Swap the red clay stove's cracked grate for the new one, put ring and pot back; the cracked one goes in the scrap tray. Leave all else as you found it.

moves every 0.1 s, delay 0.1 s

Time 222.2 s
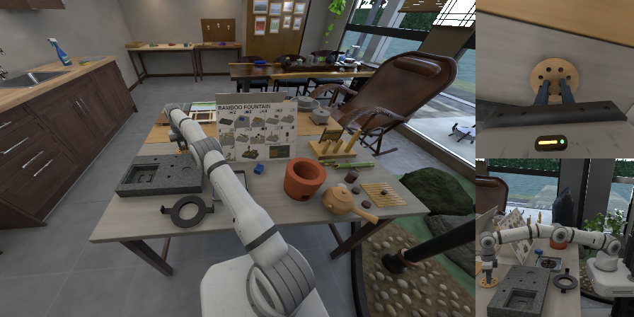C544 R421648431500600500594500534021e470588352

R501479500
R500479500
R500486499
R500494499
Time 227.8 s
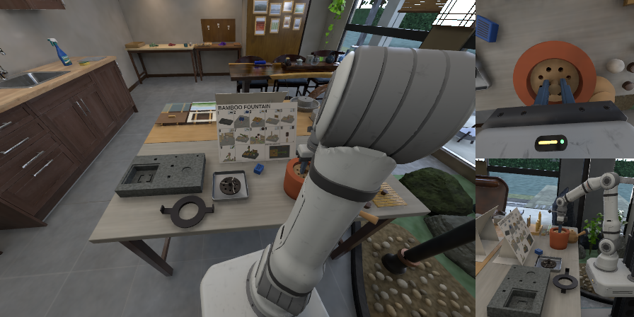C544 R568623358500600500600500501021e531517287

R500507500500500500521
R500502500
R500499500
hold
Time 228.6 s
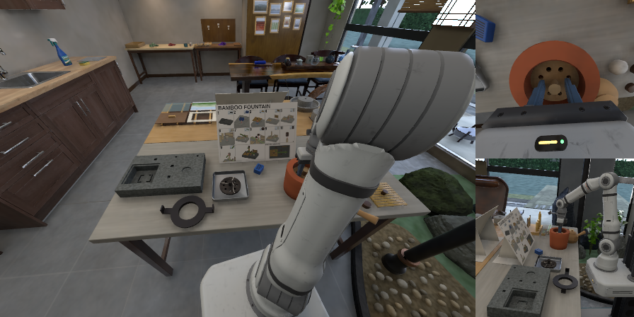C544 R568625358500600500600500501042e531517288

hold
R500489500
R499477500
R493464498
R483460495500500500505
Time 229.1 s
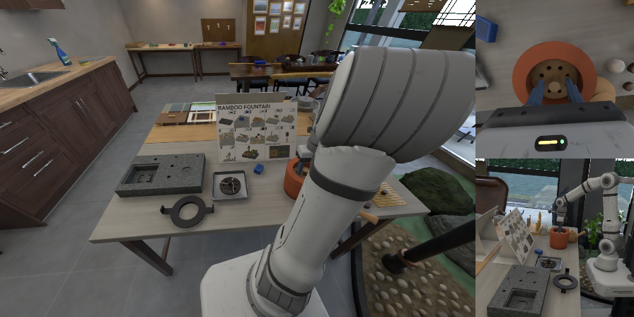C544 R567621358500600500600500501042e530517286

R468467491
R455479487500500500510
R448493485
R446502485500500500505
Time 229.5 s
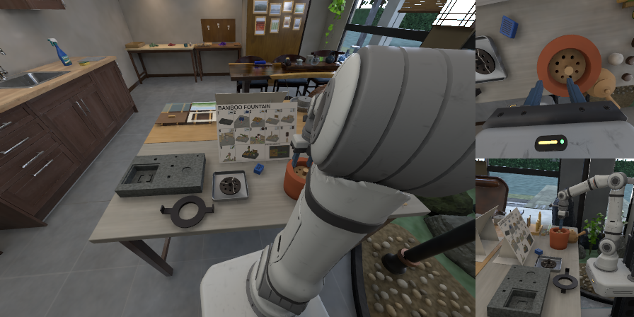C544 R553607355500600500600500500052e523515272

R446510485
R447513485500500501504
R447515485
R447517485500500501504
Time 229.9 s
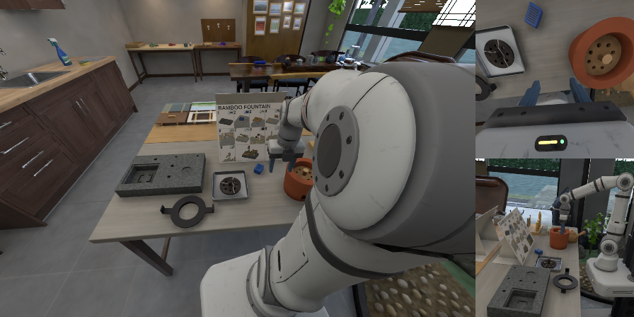C544 R532611349501600500600499500061e522515264

R447518486
R447518486500500501504
R447517486
R447517485499500501505
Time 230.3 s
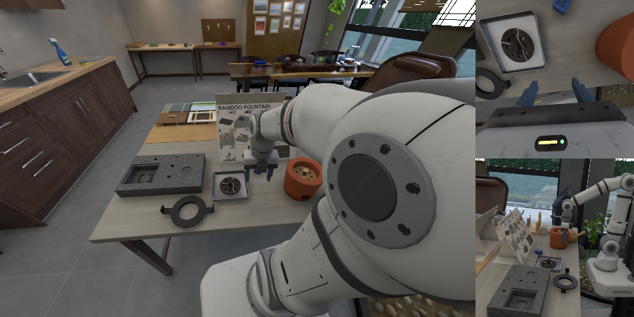C544 R511618344501600500600499500069e524515263

R447517485
R447518486500500501504
R447518486
R447518485500500501504
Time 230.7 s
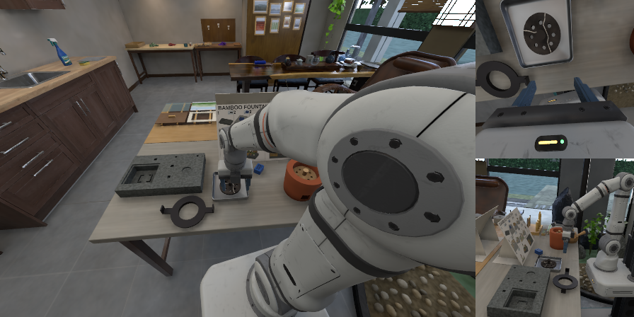C544 R490624339501600500600499500078e523515269

R448517486
R452516487
R461513490
R472509493
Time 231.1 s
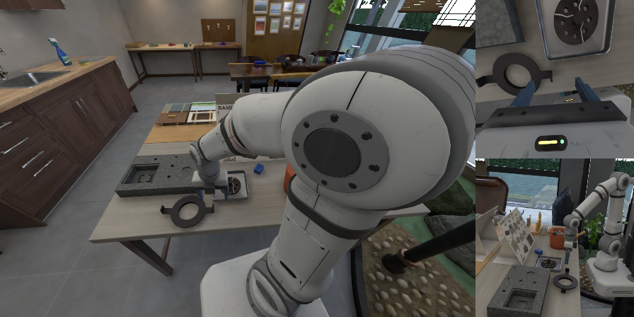C544 R470631334501600500600499500082e516515278

R485505496
hold
hold
hold
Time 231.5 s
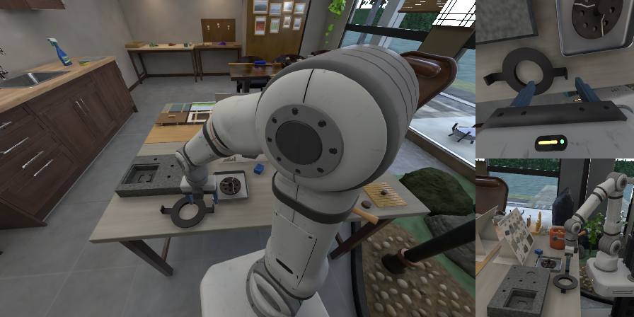C544 R465632332500600500600500500082e514516279

R500511500500501500500
R500523500
R499534500
R499535500
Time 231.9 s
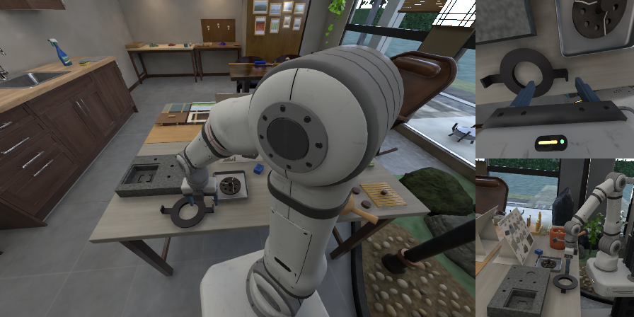C544 R465637333500600500600500499082e512516282

R500529499
R501520500
R501510500
hold
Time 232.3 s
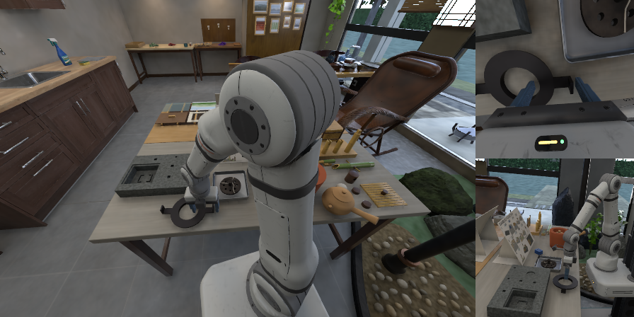C544 R464648332500600500600500499082e505518289

hold
R500499500500500500460
R500499500500500500460
R500500500500500500460
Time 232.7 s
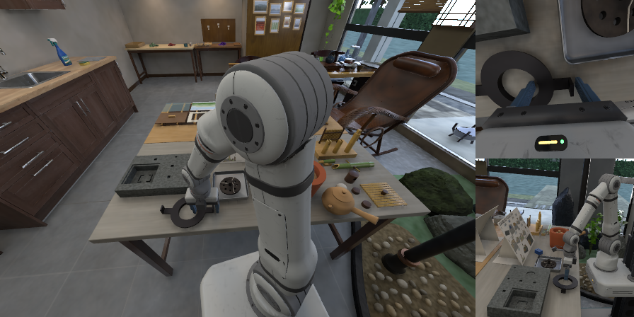C544 R465649332500600500600500499077e505518289

R500500500500500500460
R500500500500500500460
R500500500500500500490
R500499500500500500490
R500493500500500500490
R500486500
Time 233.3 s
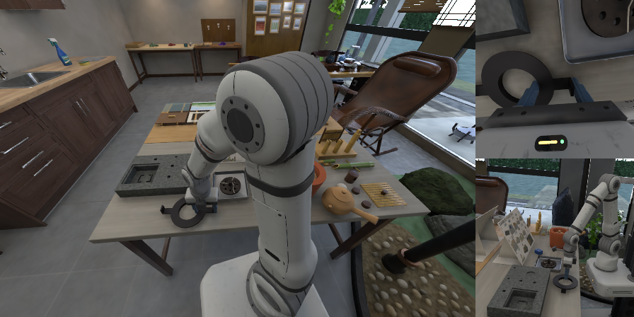C544 R465649332500600500600500499065e505518289

R499480500
R499480500
R499485500
R500492500
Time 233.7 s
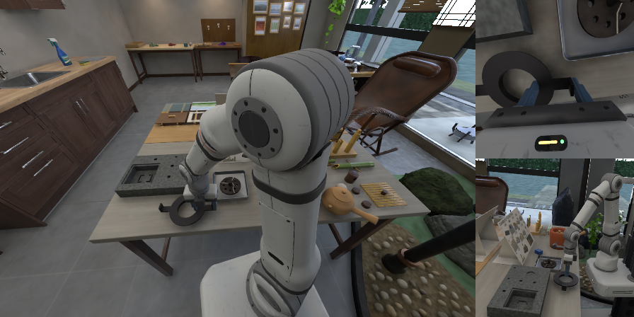C544 R465643332501600500600499500065e508517286

hold
hold
hold
R502488500500500502500
R507477502
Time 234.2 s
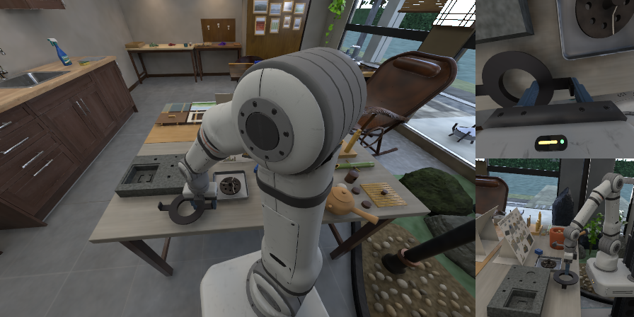C544 R465642332501600500600499499065e509517285

R520468505
R534467508
R544471510
R550476511
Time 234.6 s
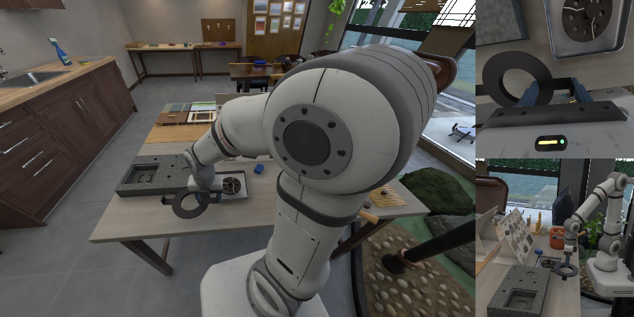C544 R474630335500600500600500500065e520515274

R552482512500500501500
R554484513
R554486513
R554486514
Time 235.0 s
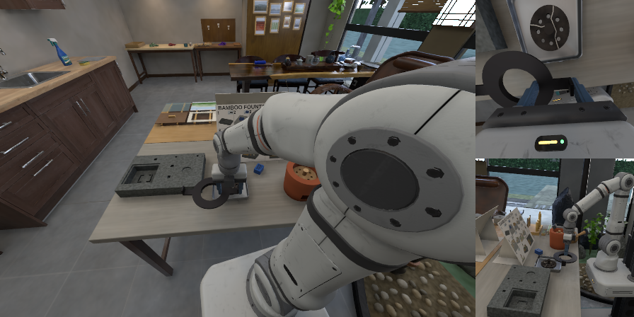C544 R492624338499600500600501500065e524515266

R554486514
R555486514
R555486513
R555487513
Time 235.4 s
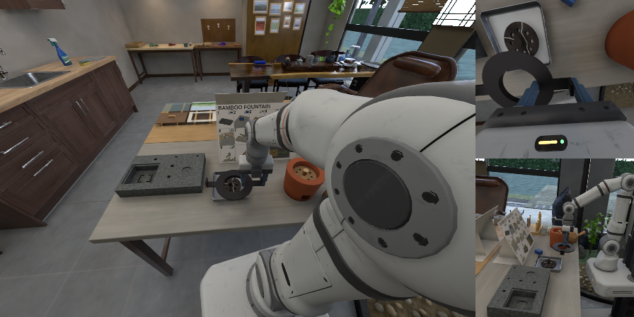C544 R517618344499600500600501500065e523515262

R554487514
R554487514
R555487514
R555488513
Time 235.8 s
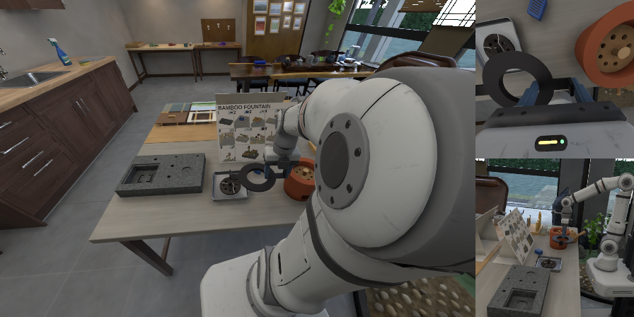C544 R539613348499600500600501500065e521515267

R556490513
R555491514
R556492514
R555494514
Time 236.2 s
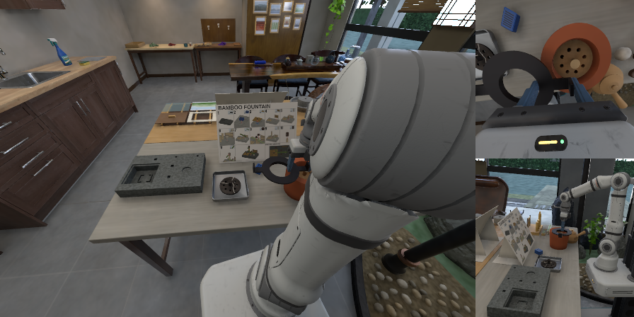C544 R561610353499600500600501500065e525515277

R554499514
R550505513
R537511509
R522513505
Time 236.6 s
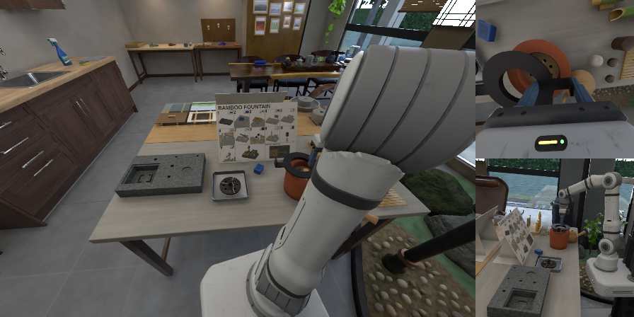C544 R579610357500600500600500500065e532516285

R508509502
hold
hold
hold
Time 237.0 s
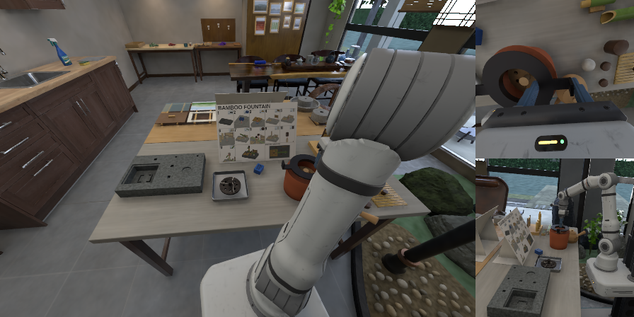C544 R585614358500600500600500500065e535518289

hold
R500502500
R500505500
R500508500
R500507500
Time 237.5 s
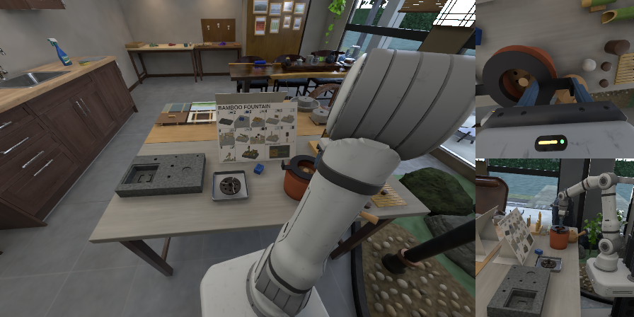C544 R585615358500600500600500500065e536518290

R499506500
R499506500500500500518
hold
R500500499
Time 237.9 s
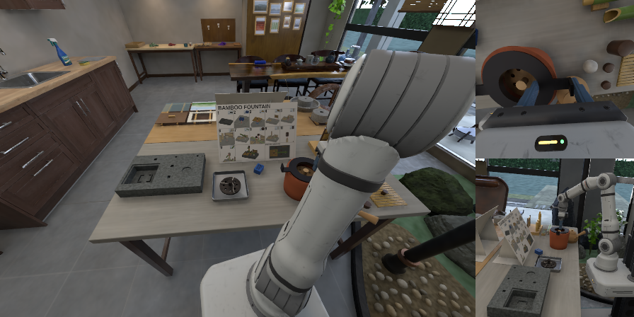C544 R585618359501600500600499500071e536518291

R500499500500500501500
hold
R500500500
hold
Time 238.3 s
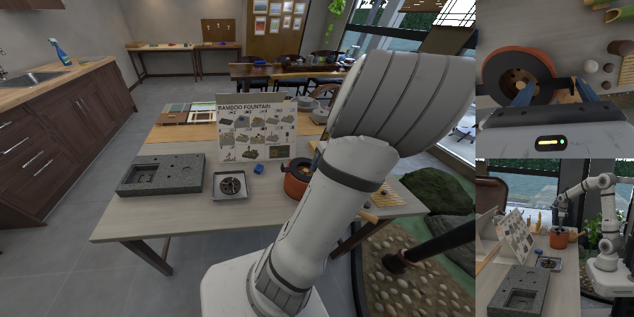C544 R585618359500600500600500500083e537518291

hold
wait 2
R500488500
R500476499
R502466496501498500500
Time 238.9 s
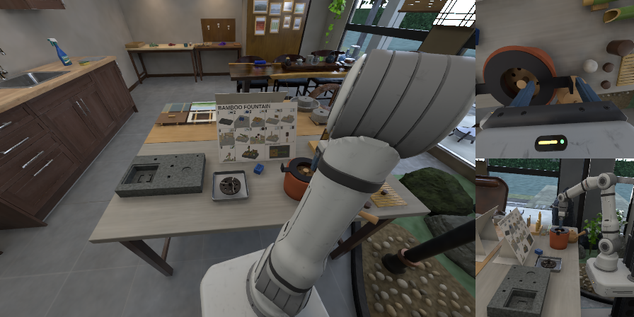C544 R585614358500600500600500500083e536518289

R505466492501496500493
R513478483502491500500
R519494473503487500489
R524511465503483501500
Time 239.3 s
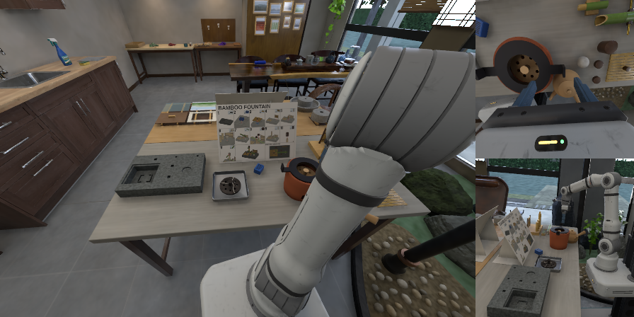C544 R589605354500600502600500508072e533517285

R526520462504481501493
R527526461504480501500
R527527461504480501493
R525528462504480501500
